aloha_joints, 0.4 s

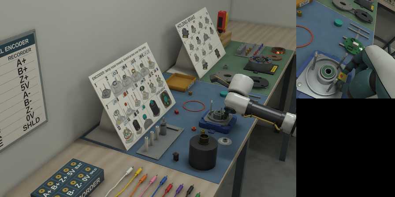R joints 10 16 88 -25 -85 93, 456 -448 63, 25 -6 -97, -2 -100 5, 3, tips 15 35 124, 16 61 125, 6 45 63, -10 43 56, -22 42 51. Torso joints 453. Base. Camera 150 844 797, 40 -79 -46, -89 -46 0
[0.182, 0.279, 1.544, -0.428, -1.489, 1.631, 0.03, 0.015, 0.035, 0.124, 0.016, 0.061, 0.125, 0.006, 0.045, 0.063, -0.010, 0.043, 0.056, -0.022, 0.042, 0.051, 0.453, 0.000, 0.000, 0.000]

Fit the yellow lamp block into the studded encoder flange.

[0.243, 0.295, 1.490, -0.350, -1.555, 1.571, 0.00, 0.017, 0.047, 0.120, 0.017, 0.049, 0.121, 0.006, 0.045, 0.063, -0.011, 0.043, 0.056, -0.021, 0.041, 0.051, 0.453, 0.000, 0.000, 0.000]
